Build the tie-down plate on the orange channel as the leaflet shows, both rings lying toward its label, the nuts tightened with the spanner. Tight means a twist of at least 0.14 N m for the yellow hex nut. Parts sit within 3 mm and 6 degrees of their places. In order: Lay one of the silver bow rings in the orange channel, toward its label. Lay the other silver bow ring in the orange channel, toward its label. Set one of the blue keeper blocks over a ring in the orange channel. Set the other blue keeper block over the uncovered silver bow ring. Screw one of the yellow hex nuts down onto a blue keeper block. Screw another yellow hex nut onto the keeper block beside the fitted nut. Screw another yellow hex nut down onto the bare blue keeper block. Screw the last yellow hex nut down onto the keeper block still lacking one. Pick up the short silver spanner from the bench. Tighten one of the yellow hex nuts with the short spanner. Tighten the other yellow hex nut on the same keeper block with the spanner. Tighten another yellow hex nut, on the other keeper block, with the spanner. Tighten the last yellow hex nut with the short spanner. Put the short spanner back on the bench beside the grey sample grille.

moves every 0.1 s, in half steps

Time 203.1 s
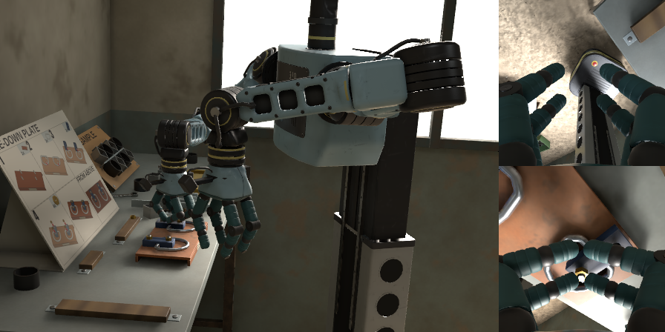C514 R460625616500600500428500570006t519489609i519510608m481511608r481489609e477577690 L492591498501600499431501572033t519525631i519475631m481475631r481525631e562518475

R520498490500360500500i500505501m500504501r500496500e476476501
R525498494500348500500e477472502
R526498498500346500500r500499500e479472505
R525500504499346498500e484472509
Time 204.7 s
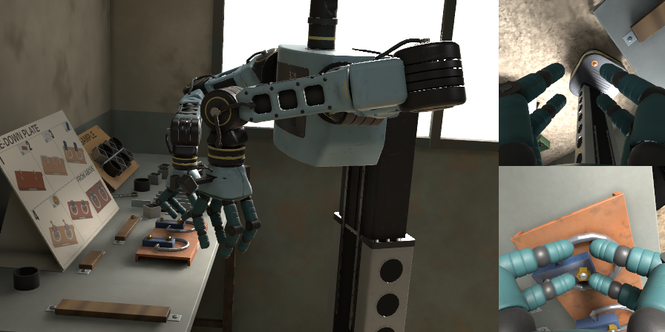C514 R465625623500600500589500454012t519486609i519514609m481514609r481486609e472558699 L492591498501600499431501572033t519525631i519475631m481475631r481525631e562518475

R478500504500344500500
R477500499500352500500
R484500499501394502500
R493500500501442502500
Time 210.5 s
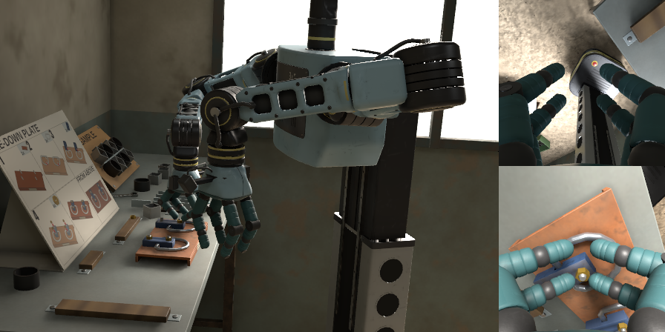C514 R466625623500600500582499443013t519486609i519515609m481514609r481486609e471558698 L492591498501600499431501572033t519525631i519475631m481475631r481525631e562518475

hold
hold
R503500500501510502500t500505500i500495500m500495500r500505500
R506500498501526502500
R510500493501564502500t500505500i500495500m500495500r500505500
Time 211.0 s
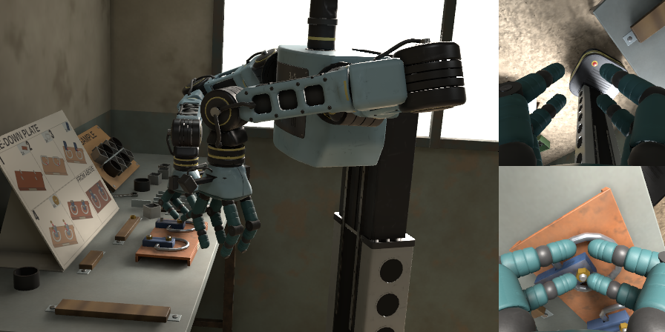C514 R466626623500600500579500439006t519489609i519512609m481512609r481488609e471558698 L492591498501600499431501572033t519525631i519475631m481475631r481525631e562518475

R513500488500600500500t500505500i500495500m500500499r500505500
R513500483500628500500t500505500i500495500m500501500r500503500
R510500480500640500500t500504500i500495500r500500499
R506500478500642500500t500500499i500499499m500497499r500502498
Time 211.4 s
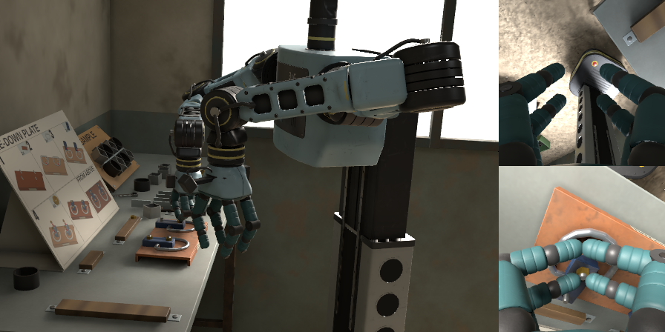C514 R468625620500600500527500404000t519494610i519507610m481511609r481491610e471562696 L492591498501600499431501572033t519525631i519475631m481475631r481525631e562518475

R502500479498644501500t500500498i500499498r500503498e500526480
R496500478498644501500m500496498
R491500482498644501500
R488500484498644501500
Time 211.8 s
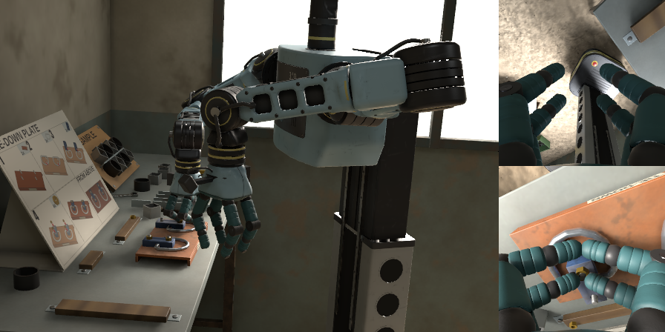C514 R467625616500600500448500415000t519493608i519507608m481510609r481491609e472567693 L492591498501600499431501572033t519525631i519475631m481475631r481525631e562518475

R485500486498644501500
R483500490498644501500
R481500494498642501500
R479500498498642501500e512520493
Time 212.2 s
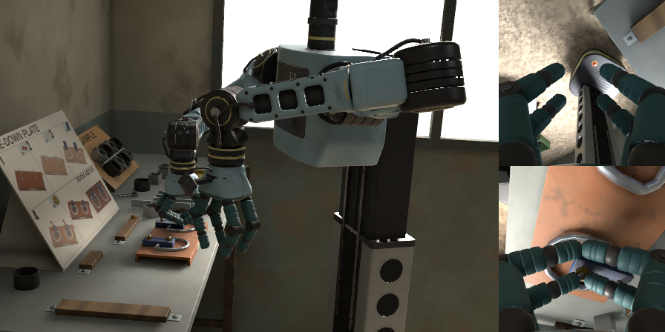C514 R464625614500600500402500481000t519493608i519507608m481510609r481491609e473572690 L492591498501600499431501572033t519525631i519475631m481475631r481525631e562518475

R478500504500642500500
R479500508500644500500
R481500511500636500500
R488500511501598502500
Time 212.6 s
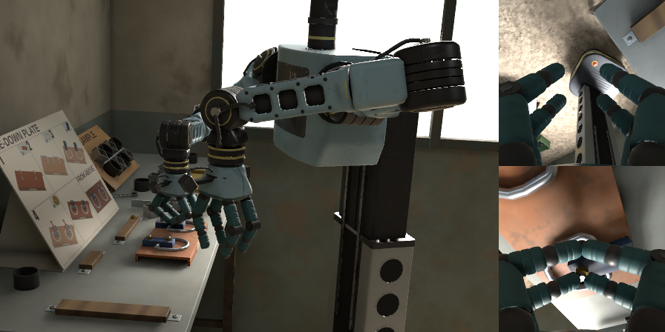C514 R461625615501600500419501559000t519493608i519507608m481510609r481490610e476576690 L492591498501600499431501572033t519525631i519475631m481475631r481525631e562518475

R495500506500554503500
hold
hold
hold
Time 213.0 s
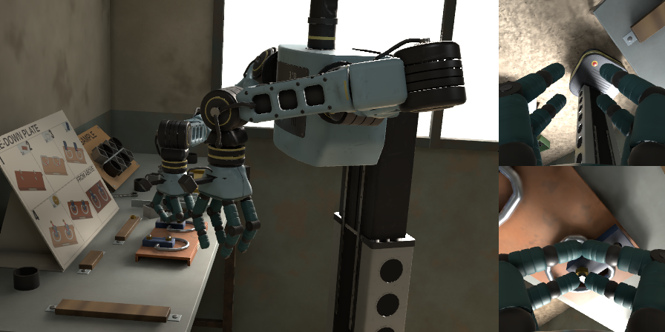C514 R460625616500600500435500576000t519493608i519507608m481510609r481490610e477577690 L492591498501600499431501572033t519525631i519475631m481475631r481525631e562518475

hold
R501478502t500499500i500501500m500498499r500502498
R499456506500498500500t500494501i500505501m500503500r500497499
R483438520500494500500t500490501i500510501m500508501r500492500
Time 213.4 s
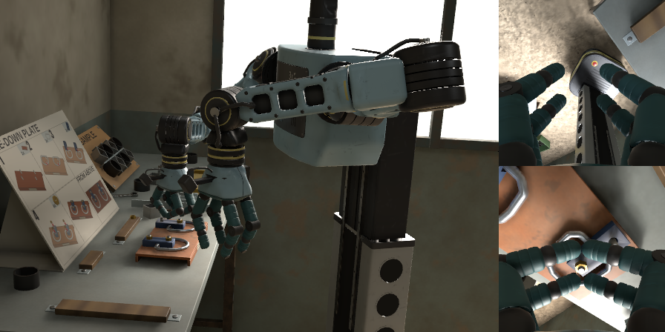C514 R459621616500600500435500576003t519490609i519509609m481510609r481490609e477576690 L492591498501600499431501572033t519525631i519475631m481475631r481525631e562518475

R462438543500490500500t500489501i500511501m500510501r500489501
R433456571502484499500t500492500r500492500
R411476595500480500500i500505500
R398490607500476500500
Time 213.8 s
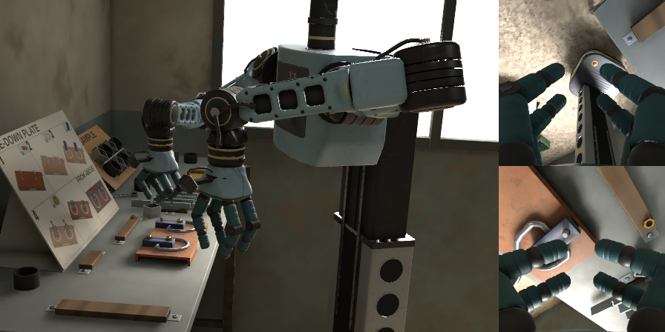C514 R448615627500600500428500569022t519481609i519519610m481519610r481481609e477569697 L492591498501600499431501572033t519525631i519475631m481475631r481525631e562518475

R399500606500476500500
R419520586500480500500
R445542560501486502500
R472552533e505498506
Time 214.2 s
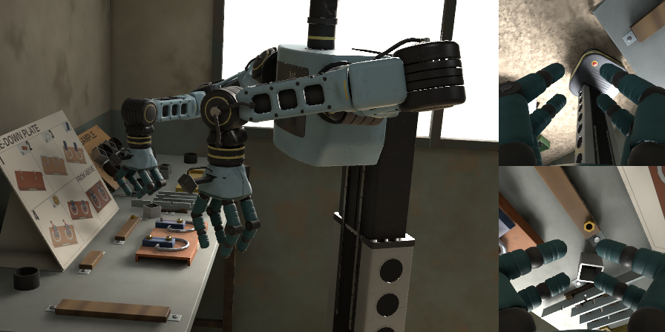C514 R435618641501600500421501561023t519480609i519520609m481519610r481481609e479563703 L492591498501600499431501572033t519525631i519475631m481475631r481525631e562518475

R489550515
R499532506
R501516502
hold
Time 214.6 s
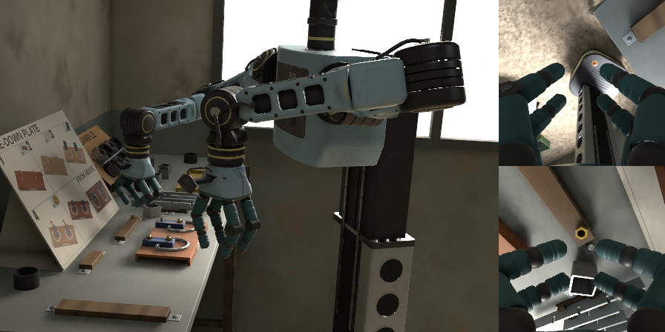C514 R434624642500600500420500560023t519480609i519520609m481519610r481481609e480563703 L492591498501600499431501572033t519525631i519475631m481475631r481525631e562518475

hold
hold
R504516502
R506534505
R506544505
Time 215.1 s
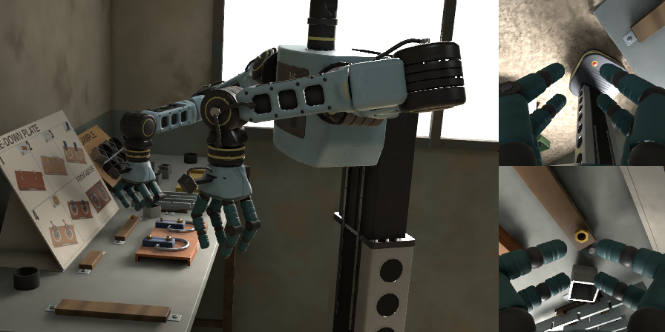C514 R434627642500600500420500560023t519480609i519520609m481519610r481481609e480564703 L492591498501600499431501572033t519525631i519475631m481475631r481525631e562518475

R505540504
R502526503
R501512502
hold
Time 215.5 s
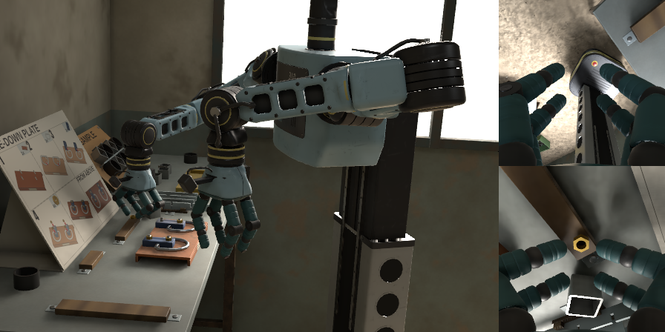C514 R434631643500600500420500560023t519480609i519520609m481519610r481481609e481565703 L492591498501600499431501572033t519525631i519475631m481475631r481525631e562518475

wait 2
Rt500505500i500495500m500495500r500505500
hold
Rt500505500i500495500m500495500r500505500
Rt500505500i500495500m500495500r500505500
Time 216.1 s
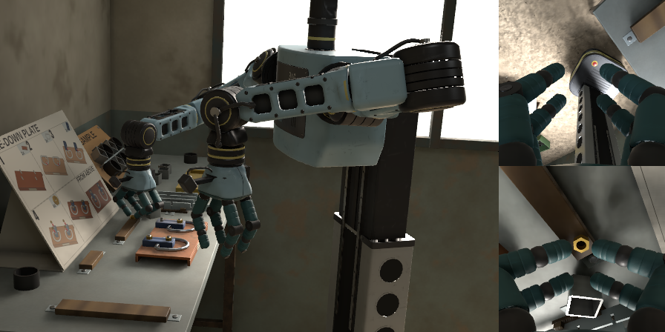C514 R434631643500600500420500560014t519485609i519515609m481515609r481485609e481565703 L492591498501600499431501572033t519525631i519475631m481475631r481525631e562518475

Rt500505500i500495500m500495500r500505500
Rt500505500i500495500m500495500r500505500
Rt500505500i500495500m500495500r500505500
Rt500499500i500500499m500495500r500505500
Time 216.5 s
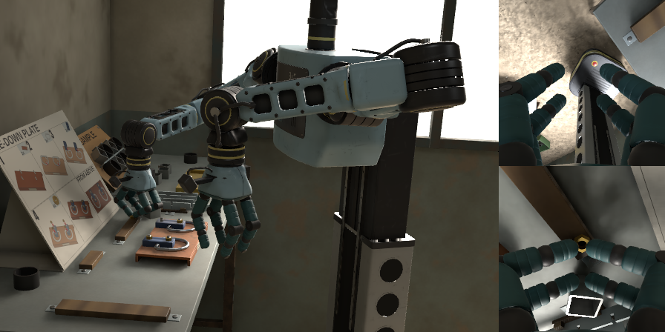C514 R434631643500600500420500560004t519490609i519511610m481510609r481490609e481565703 L492591498501600499431501572033t519525631i519475631m481475631r481525631e562518475

Rt500499500m500495500r500505501
Rt500501499i500499499m500499499r500500499
Rt500504499i500496499m500498498r500501498
Ri500495498m500497497r500502497
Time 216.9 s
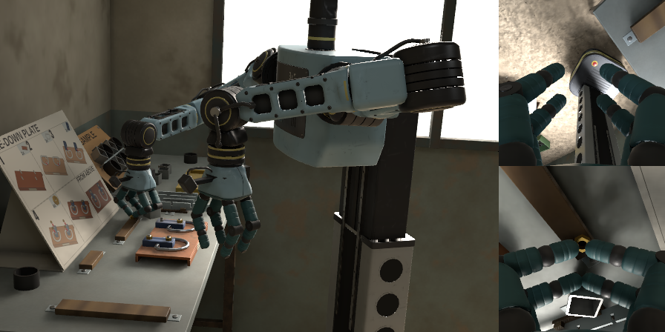C514 R434631642500600500420500560003t519491609i519510608m481507609r481492609e481565703 L492591498501600499431501572033t519525631i519475631m481475631r481525631e562518475

Rt500503499i500495498m500497497
Rt500504498i500494497m500497497r500503498
Rr500503498
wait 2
R501492502
R501480502
R500454500
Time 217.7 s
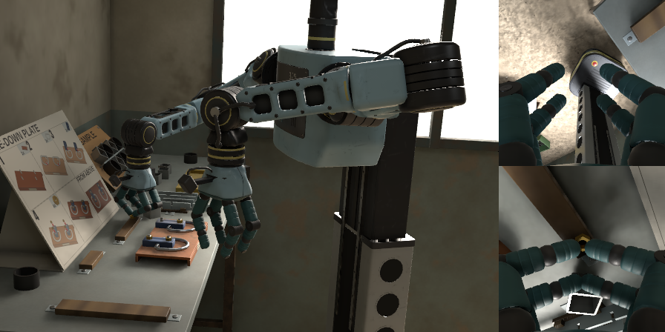C514 R434630643500600500420500561003t519491609i519510610m481506608r481493608e481565703 L492591498501600499431501572033t519525631i519475631m481475631r481525631e562518475

R502430499499498498500
R505418496500480500500
R511418492500458500500
R515442487500428500500
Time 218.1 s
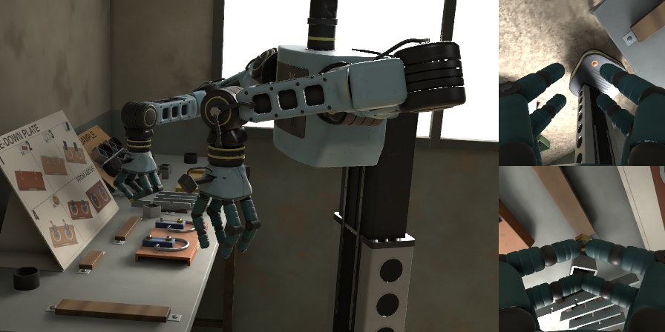C514 R435618642499600500415499553003t519491609i519511610m481506608r481493608e480561704 L492591498501600499431501572033t519525631i519475631m481475631r481525631e562518475

R517468483502404499500
R519490479502388499500
R521498477502382499500
R521500477499382498500
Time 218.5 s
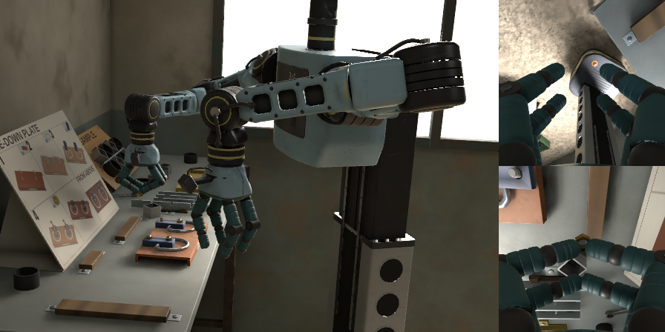C514 R437614639499600500400499505003t519491609i519511610m481506608r481493608e478560704 L492591498501600499431501572033t519525631i519475631m481475631r481525631e562518475

R521498477499382498500t500503498i500493495
R521498477499382498500
R521500477500382500500
R521500477500382500500e487492492
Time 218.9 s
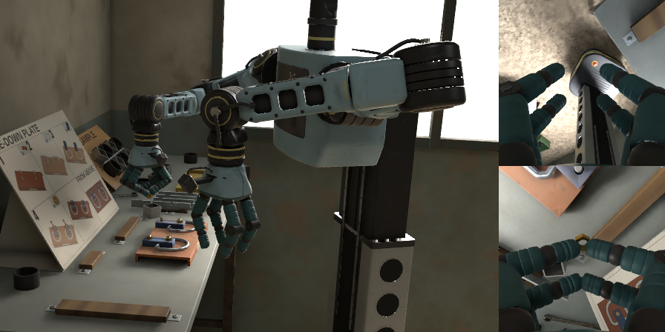C514 R441614635500600500425500434003t519491609i519510610m481506608r481493608e477561702 L492591498501600499431501572033t519525631i519475631m481475631r481525631e562518475

R521500477500382500500e487492492
R521498477500382500500e488496491
R521500477500380500500
R521498477500380500500
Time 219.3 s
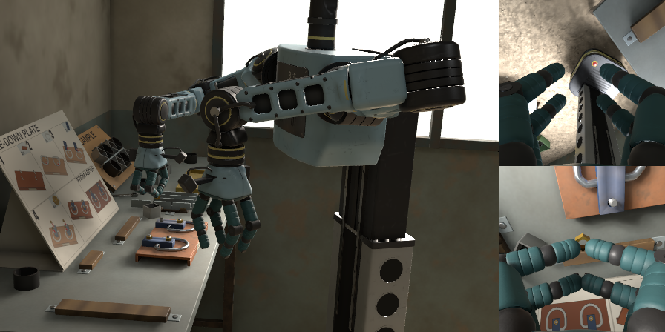C514 R444614631500600500483500401003t519491609i519510610m481506608r481493608e475560701 L492591498501600499431501572033t519525631i519475631m481475631r481525631e562518475

R521500477500382500500
R522500479499382498500
R522498479499382498500
R521498477500380500500
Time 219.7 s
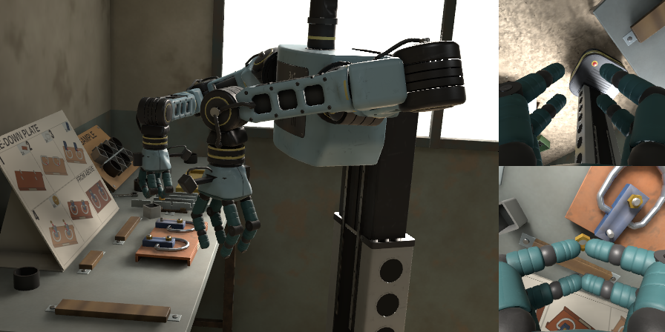C514 R447614627500600500549500413003t519491609i519510610m481506608r481493608e473560699 L492591498501600499431501572033t519525631i519475631m481475631r481525631e562518475

R521498477500380500500
R521500477500382500500
R521500477500382500500
R521500477500382500500
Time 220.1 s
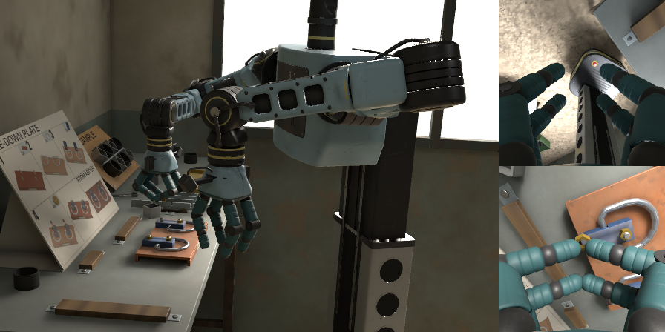C514 R451614623500600500593500464003t519491609i519510610m481506608r481493608e471560696 L492591498501600499431501572033t519525631i519475631m481475631r481525631e562518475

R521498477498382501500
R522498479499382498500
R522500479499384498500
R519506481500392500500
